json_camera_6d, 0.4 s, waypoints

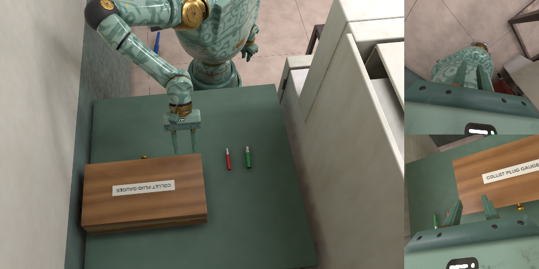R -54 45 1173, 7 92 40, -100 8 -1, 45. L 241 -422 2047, 2 49 87, 67 64 -37, 24. Base. Camera 2086, -2 -50 -87
{"right": {"position": [-0.054, 0.045, 1.173], "rotation": [0.043, 0.393, -0.918, -0.996, 0.083, -0.010], "gripper": 0.045}, "left": {"position": [0.241, -0.422, 2.047], "rotation": [0.741, -0.593, 0.316, 0.672, 0.640, -0.373], "gripper": 0.024}, "base": [0.000, 0.000, 0.000]}

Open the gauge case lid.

{"right": {"position": [-0.193, 0.033, 1.264], "rotation": [0.052, 0.346, -0.937, -0.996, 0.092, -0.021], "gripper": 0.045}, "left": {"position": [0.241, -0.422, 2.047], "rotation": [0.741, -0.593, 0.316, 0.671, 0.640, -0.373], "gripper": 0.024}, "base": [0.000, 0.000, 0.000]}
